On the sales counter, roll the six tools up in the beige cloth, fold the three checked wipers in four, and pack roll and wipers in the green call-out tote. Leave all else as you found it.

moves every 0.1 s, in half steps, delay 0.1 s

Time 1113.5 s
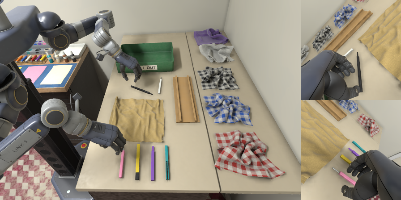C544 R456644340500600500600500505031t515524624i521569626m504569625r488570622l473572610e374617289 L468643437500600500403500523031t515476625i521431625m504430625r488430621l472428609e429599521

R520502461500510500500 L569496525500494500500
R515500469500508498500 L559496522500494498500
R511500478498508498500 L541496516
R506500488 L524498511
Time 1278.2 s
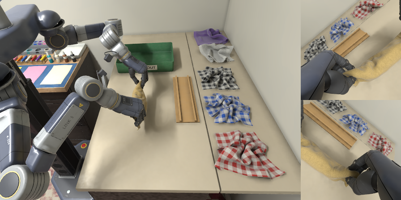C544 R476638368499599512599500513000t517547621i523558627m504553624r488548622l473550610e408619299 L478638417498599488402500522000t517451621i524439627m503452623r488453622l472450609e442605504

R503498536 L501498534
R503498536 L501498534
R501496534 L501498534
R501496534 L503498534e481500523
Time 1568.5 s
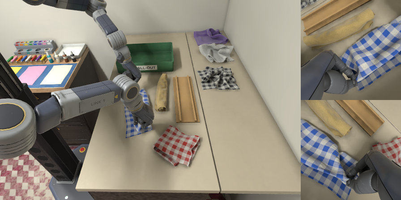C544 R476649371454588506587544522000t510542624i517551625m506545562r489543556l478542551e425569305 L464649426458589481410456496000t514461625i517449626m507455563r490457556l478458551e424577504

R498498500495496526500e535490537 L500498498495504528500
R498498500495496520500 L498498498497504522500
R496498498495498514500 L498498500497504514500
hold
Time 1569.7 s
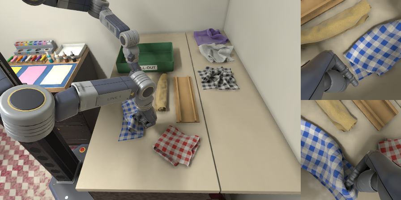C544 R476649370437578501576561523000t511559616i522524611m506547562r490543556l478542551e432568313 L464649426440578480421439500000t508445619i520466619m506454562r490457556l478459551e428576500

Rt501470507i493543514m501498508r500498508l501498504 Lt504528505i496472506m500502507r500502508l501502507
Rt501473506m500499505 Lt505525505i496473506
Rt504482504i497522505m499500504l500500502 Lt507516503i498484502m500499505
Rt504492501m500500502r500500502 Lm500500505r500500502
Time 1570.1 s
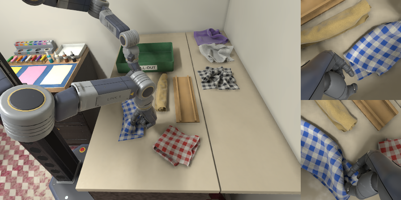C544 R476649370437578501576561523008t511531623i516564625m507544570r490540564l479539556e432568313 L464649426440578480420439500010t512471624i516437625m507456570r490460565l479461559e428576500

Rm500500502 Lt502502500m500501503l500500501
Rt503498500m500500502l500500502 Lm500500501
hold
R496498500l501500501
hold
L496498500
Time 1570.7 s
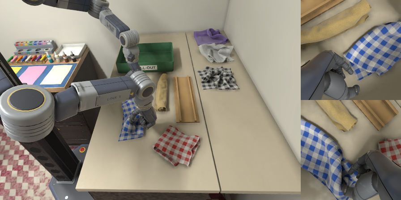C544 R476649370437578501576561523016t515525624i515568626m506544574r490540566l479539559e432568313 L464649426440578480421439500015t515475624i515432625m507456574r490460566l479461560e428576500

hold
R496498500 L498498500502500500500
L498498500
R496498498
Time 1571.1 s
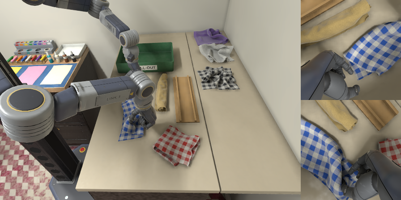C544 R475648371437578501576561523016t515525624i515568626m506544574r490540566l479540559e432568313 L463648426440578481421439500015t515475624i515432625m507456574r490460566l479461560e428576500

L496496500
L496496500500498500500
R496496500 L496496502500498498500
R496494500502500498500 L496490502500498492500
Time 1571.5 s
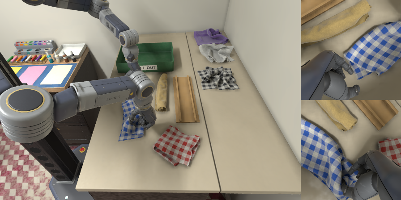C544 R475648370437578501576561523016t515525624i515568626m506544574r490540566l479540559e432568313 L463648426441578480421439499015t515475624i515432625m507456574r490460566l479461560e428576500

R496492498502500496500 L496486502502498488500
R496488498502500490500 L494484504503498486500
R496482496503502484500 L494482504503498484500e495486514
R494478494503504482500 L494480502503498484500
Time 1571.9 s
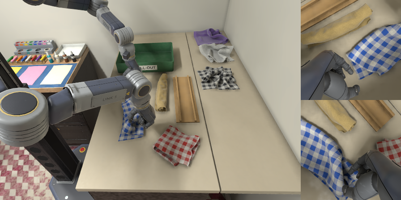C544 R475646370442581503579556524016t515525624i515568626m506544574r490540566l479539559e430567310 L463645426448583481415447497015t515475624i515432625m507456574r490460566l479461560e427575503

R494478494503504482500 L492480502501498484500
R494478494503502480500 L494482504501498484500
R494478494503502480500 L494482504503498486500
R496482496503502484500 L494486502502498488500
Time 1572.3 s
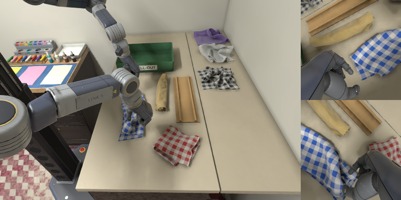C544 R475642369455589506587543523016t515525624i515568626m506544574r490540566l479539559e425565303 L462641427459589481409458495015t515475624i515432625m507456574r490460566l479461560e425573506

R496486498502502490500 L496490500500498492500
R496492498502502494500 L498494500500500496500
hold
hold
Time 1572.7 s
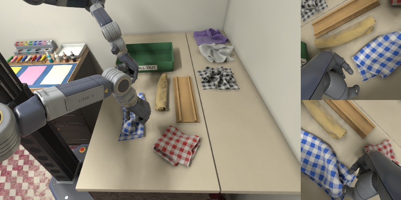C544 R475640368461592508591536522016t515525624i515568626m506544574r490540566l479539559e421565299 L462640427464592482407463494015t515475624i515432625m507456574r490460566l479461560e423573507

Rt500498500i500503500 L496502496500502498500t500502500i500498500
R496498500t500496500i500504500 L494504492498504496500
R496498496500500498500 L493506486498508492500
R494500494500500496500e494496494 L491510482500510488500e506504492
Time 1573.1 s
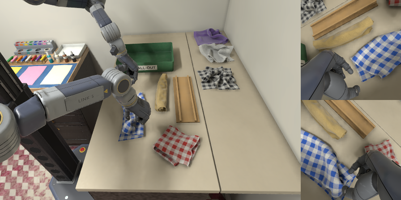C544 R475640368461592508591536522020t515523624i515571626m506544575r490540566l479539559e421565299 L462640426466592482406465497018t515476624i515430625m507456574r490460566l479461560e423573507

R494500492502500494500e490496490 L489512476498512488500
R494500490502500494500 L489512474499514486500
R492500490502500494500 L489512474499514486500
R492498490502500492500 L489512476499514486500
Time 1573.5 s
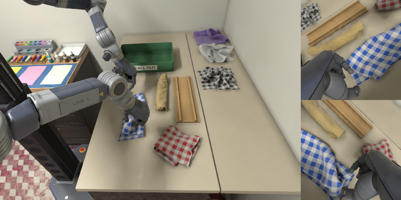C544 R474640366465593509592532523022t515522624i515572626m506544575r490540566l479539559e419564296 L460643421474595484404474506018t515476624i515430625m507456574r490460566l479461560e424575505

R494498490502500492500 L491512476499514486500
R492500490502500494500 L491514476499512486500
R492500490502500494500 L491514476499512486500
R492500490504500494500 L491514478499512486500
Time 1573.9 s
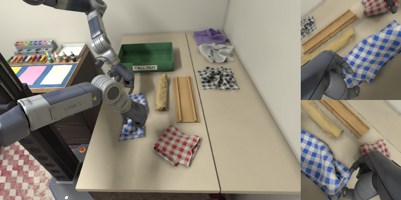C544 R473640363471595511594526523022t515522624i515572626m506544575r490540566l479539559e413565293 L459647414483598486403486518018t515476624i515430625m507456574r490460566l479461560e424579503

R492500490504500494500 L493514482498510488500
R494500492502502492500 L493514486498508490500e502506492
R494500492502502492500 L496514490498508492500e502504494
R492500490502500494500 L498514494498506494500
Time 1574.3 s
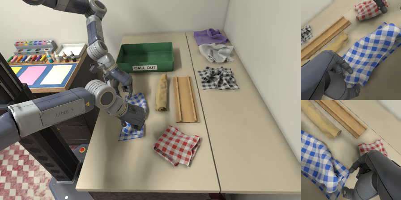C544 R472640362475596514595521523022t515522624i515572626m506544575r490540566l479539559e410567291 L458650411490599486403493524018t515476624i515430625m507456574r490460566l479461560e423581501

R492500490502500494500 L498514494498504494500
R492498492502500492500 L498514496498504494500
R492500490502500494500 L498514496498504494500
R494500490502500494500 L498512496498502494500
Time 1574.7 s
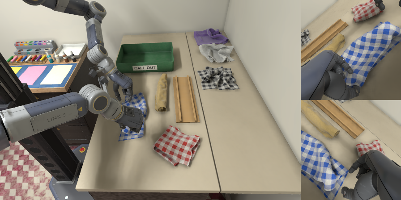C544 R471640359480597516596516523022t515522624i515572626m506544575r490540566l479539559e405568289 L459653410494599485404498528018t515476624i515430625m507456574r490460566l479461560e422584501

R494500492502500494500 L498510498
R492500492502500494500 L498510502
R494500494502500494500 L498510502
R496500494 L498508500
